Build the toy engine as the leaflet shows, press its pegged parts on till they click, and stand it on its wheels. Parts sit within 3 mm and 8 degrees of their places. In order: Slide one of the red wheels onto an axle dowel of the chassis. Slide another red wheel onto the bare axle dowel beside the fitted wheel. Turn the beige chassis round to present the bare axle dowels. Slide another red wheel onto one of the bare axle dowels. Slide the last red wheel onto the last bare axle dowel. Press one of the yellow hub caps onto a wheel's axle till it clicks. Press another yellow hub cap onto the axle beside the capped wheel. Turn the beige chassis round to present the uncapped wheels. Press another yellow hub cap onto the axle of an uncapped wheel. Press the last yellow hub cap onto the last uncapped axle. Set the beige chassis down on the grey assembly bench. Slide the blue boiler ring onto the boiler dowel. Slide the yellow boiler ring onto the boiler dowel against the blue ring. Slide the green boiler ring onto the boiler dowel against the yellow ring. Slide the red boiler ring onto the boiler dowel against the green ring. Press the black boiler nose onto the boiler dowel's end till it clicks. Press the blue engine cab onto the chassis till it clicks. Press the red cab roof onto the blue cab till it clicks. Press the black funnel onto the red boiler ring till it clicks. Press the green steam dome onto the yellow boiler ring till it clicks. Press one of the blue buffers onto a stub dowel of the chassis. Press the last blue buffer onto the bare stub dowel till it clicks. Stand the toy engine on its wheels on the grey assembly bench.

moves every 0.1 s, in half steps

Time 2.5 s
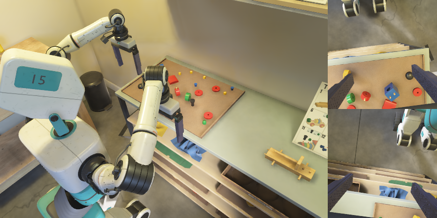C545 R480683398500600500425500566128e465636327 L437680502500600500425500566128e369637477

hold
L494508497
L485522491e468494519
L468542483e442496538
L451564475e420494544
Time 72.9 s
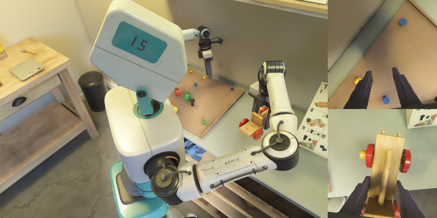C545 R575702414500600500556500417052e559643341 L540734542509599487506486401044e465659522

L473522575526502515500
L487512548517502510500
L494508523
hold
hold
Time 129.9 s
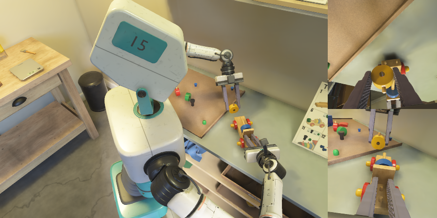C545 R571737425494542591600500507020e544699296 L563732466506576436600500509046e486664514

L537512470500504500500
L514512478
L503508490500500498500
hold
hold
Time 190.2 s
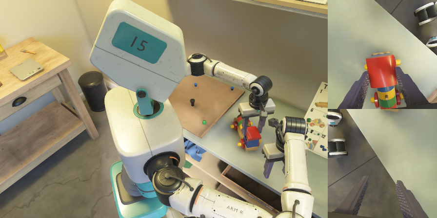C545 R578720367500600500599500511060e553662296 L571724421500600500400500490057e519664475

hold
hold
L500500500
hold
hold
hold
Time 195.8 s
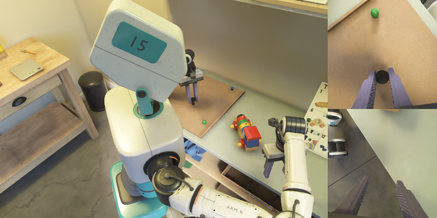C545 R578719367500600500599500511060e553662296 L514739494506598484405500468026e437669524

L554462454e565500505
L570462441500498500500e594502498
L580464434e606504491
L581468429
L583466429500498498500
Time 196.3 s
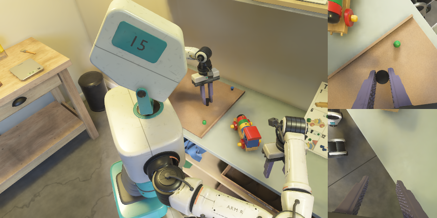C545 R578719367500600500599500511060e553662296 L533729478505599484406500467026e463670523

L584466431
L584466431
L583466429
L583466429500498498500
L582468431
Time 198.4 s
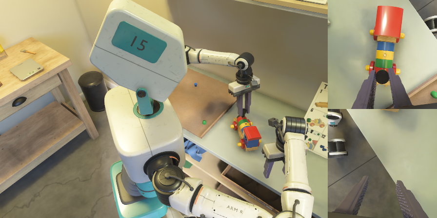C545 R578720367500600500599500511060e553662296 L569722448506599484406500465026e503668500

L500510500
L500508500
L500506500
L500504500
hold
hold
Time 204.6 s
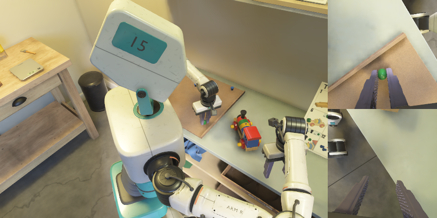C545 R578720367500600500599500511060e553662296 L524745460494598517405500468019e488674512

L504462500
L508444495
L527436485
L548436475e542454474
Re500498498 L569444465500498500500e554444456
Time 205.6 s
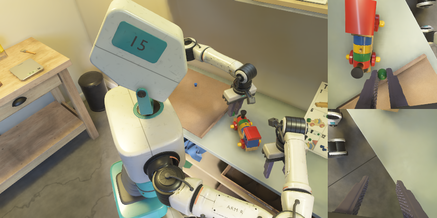C545 R579720367500600500599500511060e553662296 L557716444493598516406499465019e510654490

L577472462
L563492469
L540522482502498498500
L519546494
L506544499500500498500
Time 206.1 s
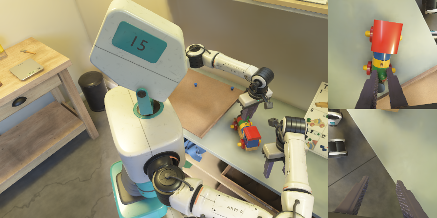C545 R579720367500600500599500511060e553662296 L569720438494598517407500464019e517654477

L502530500
L500516500
hold
hold
hold
L500500500
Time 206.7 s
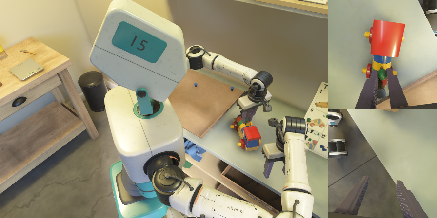C545 R578720367500600500599500511060e553662296 L569723438494598517407501464019e517657477

L502504500500500502500
L502508498
L500510498
L500508500
L500508500
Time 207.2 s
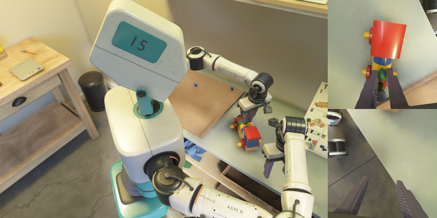C545 R578720367500600500599500511060e553662296 L569725438493598517407500464019e518658476

L500510500
L500510500
L500510500
L500508500
L500506500
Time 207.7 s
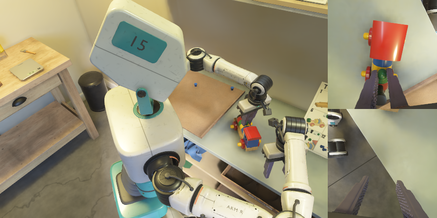C545 R578720367500600500599500511060e553662296 L569727438493598517407500464019e518659477

hold
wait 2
L500506500
L500512500
L500518500
L500526500
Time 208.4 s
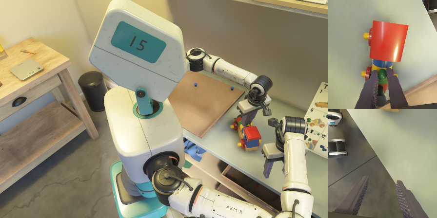C545 R578719367500600500599500511060e553662296 L570728438494598517407501464019e518659476

L500528500
hold
L498512500
L498502500498500502510
L500498500498500502509
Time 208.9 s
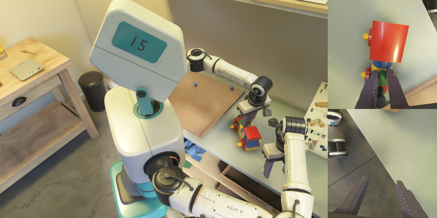C545 R579720367500600500599500511060e553662296 L570728438493598516407499464019e518660476

L500498500500500500500
hold
hold
L500500502
hold
L500500500
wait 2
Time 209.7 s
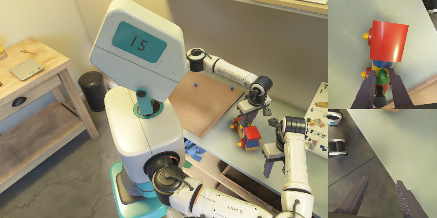C545 R579719367500600500599500511060e553662296 L569728438493598517407500464028e518659477

L498488502
L497476506
L497468510
L497466510
L498478504
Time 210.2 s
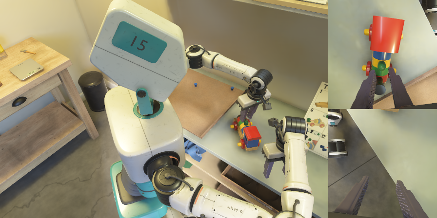C545 R578720367500600500599500511060e553662296 L569721440493598516407500464028e517656478

L500494500
hold
L500500500
L500500500500500500472
hold
L500498500
hold
L500500500
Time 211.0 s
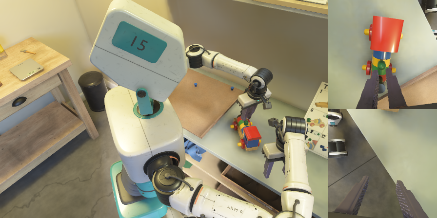C545 R578720367500600500599500511060e553662296 L569721440493598516407500464005e517656478

hold
hold
hold
L500506500
L500510500
L500514500
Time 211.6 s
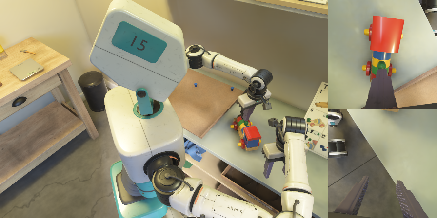C545 R578720367500600500599500511060e553662296 L569722440493598517407500464000e517656478

L500516500
L500516500
L498520500
L498526500
L498530502
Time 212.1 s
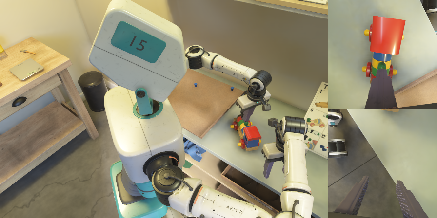C545 R578719367500600500599500511060e553662296 L569723440494598516407501464000e517657478

L498526502
L498520502
L498506502
L498492500
L498490500
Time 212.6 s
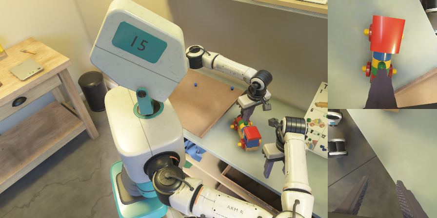C545 R579720367500600500599500511060e553662296 L569722440493598516407500464000e517657478

hold
hold
hold
L502490498
L500478498500500500540
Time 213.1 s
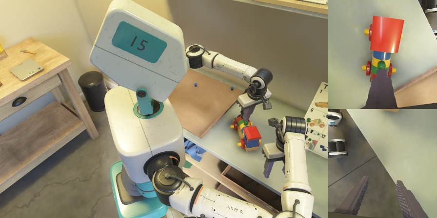C545 R579719367500600500599500511060e553662296 L569720440493598516407500464000e517656478

L495462507500502500540
R500500502 L488450523498502500540
R499496510 L473458555496504500540
R496490522500500500520 L458474585496508498537
R495476549 L450488602496510498500
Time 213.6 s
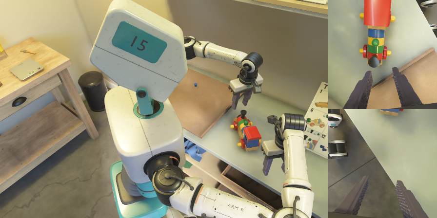C545 R578718370500600500599500511060e554661298 L561711454495599514405500469045e510651490

R493466573 L449494608494510501500
R491464589 L449504608494508501500
R488466598 L447514608496508500500
R489474606 L446522606496510500500
R489486610 L448526606494510501500
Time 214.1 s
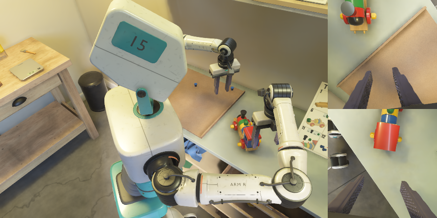C545 R575709397499600499599501511080e561656322 L546714484497600509403500478045e486655513

R489496610 L450528606494508501500e410514547
R489502610 L448528604496508500500
R489514608 L448532602496510498500
R488524604502502498500 L450540602496510498500
R492534597 L452548599496508500500
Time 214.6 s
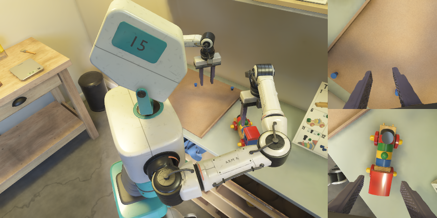C545 R571713427500600499599500510080e560656351 L532723512499600504401500486045e461661523

R493536587 L454554597496508500500
R494530563 L455554595496508498500
R498520538 L457550587498508498500
R500510518 L466538566498506500500
L480524542500504500500
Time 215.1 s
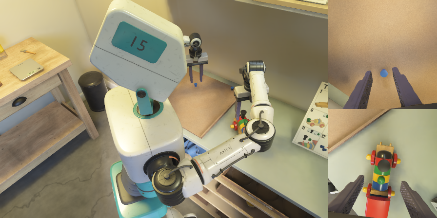C545 R569718440500600500599500510080e554658366 L521736535500600500400500493045e447665525

L490512519
L497502506
L502498500500500500500
L502500500
hold
R500502500 L500502500
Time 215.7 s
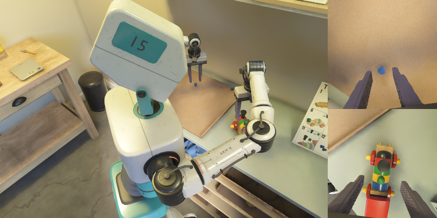C545 R570718439500600500599500510080e555658366 L520737536500600500400500493045e446666525

R500514500 L502510500
R500530500 L502522500
R500552500 L502534500
R498570500 L502540500
R498580500 L502530500
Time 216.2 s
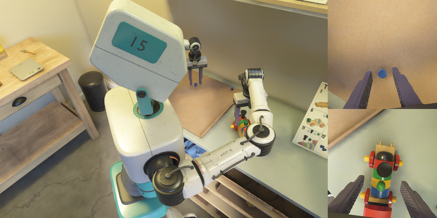C545 R569729440500600500599500510080e555664366 L520744536500600500400500493045e447667525

R498578502 L502516500500500500460
R498564502500498500500 L500506500500500500460
R500548500 L500502500500500500460
R500528500
R500512502 L500500500500500500469
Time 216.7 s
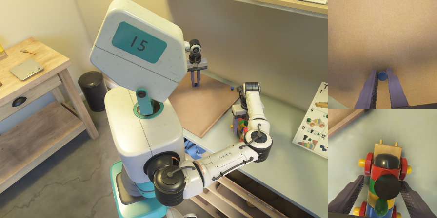C545 R569745440500600500599500511080e554672366 L521746536500600500400500493018e447668525

R500504500
hold
R500500500
R500500500500500500460
R500500500500500500460
R500502500500500500460
hold
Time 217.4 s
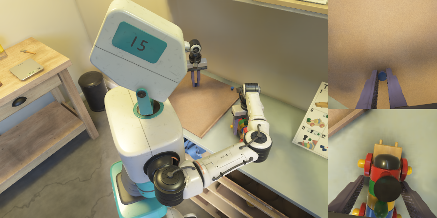C545 R569746440500600500599500511068e554672366 L521746536500600500400500493017e447668525

R500500500
R500498500500500500460
R500498500500500500490
R500498500500500500490
R500498500500500500490
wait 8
R500490500 L500490498
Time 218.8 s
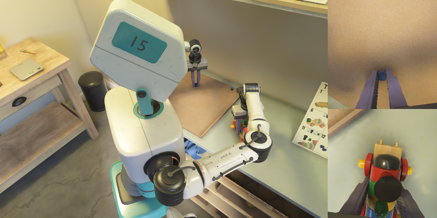C545 R569746440500600500599500511052e554672366 L521746536500600500400500493017e447668525

R500478500 L501480494498500498500
R502460496500498500500 L510468477489502493500
R501444488500494500500 L520458456481502488500
R505422473498486500500 L533456430470500483500e492490501
R510408457498480500500 L541458409462502480500e492494501
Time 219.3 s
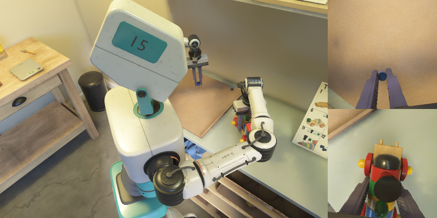C545 R570734437500600500599500517052e556666363 L525737527509599486401508494017e445666525

R513400446498474500500 L546460401457502476500e492498501
R512400438498470500500 L548458397457502474500
R512398440498470500500 L546456397457502474500
R510406445498472500500 L544454399455502474500
R508428459498480500500 L546454401455502474500
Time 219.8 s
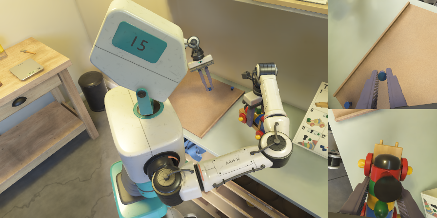C545 R573707421500600500591500543052e560653348 L538725498530581449405528489017e444667525

R505452473498486500500 L546454401455502474500
R503476488 L544452401455502472500
R502492496 L544452401457502472500
R500498500500500500500 L544452403457502474500e520520498
L543450405455502474500e528522497
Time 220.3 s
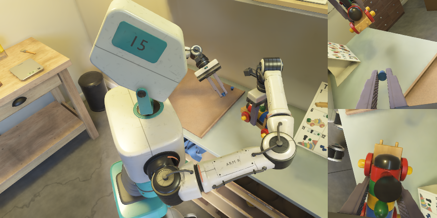C545 R574701418500600500588500548052e560650346 L552712471544544422414544475017e447672524

L541448405455502474500
R500496500 L541450407457502476500
L538456414464502480500
L533466426472500483500
L523480447483500490500
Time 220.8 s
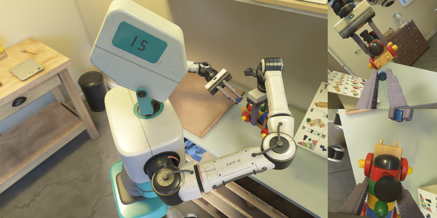C545 R574701418500600500588500548052e560650346 L563700447548503412423550460017e458683521

L515492468
L507496485
hold
hold
hold
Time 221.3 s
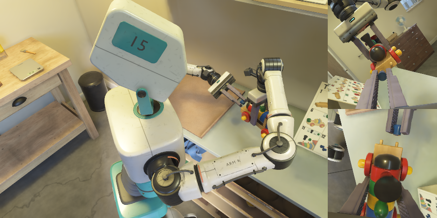C545 R574701418500600500588500548052e560650346 L565699442548500412424550459017e461685520

hold
hold
hold
R500498498
hold
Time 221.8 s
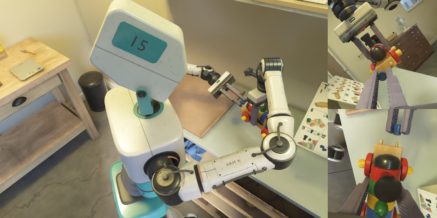C545 R574701418500600500588500548052e560650346 L565699443548500412424550459017e461685520

L500500500
hold
hold
hold
hold
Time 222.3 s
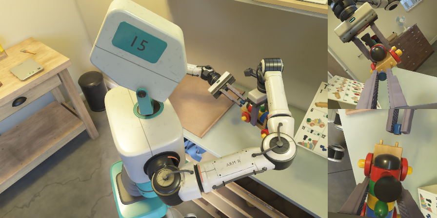C545 R574701418500600500588500548052e560650346 L565699443548500412424550459017e461685520

hold
L500500498
L504498496500500498500
L505498493
L505498493
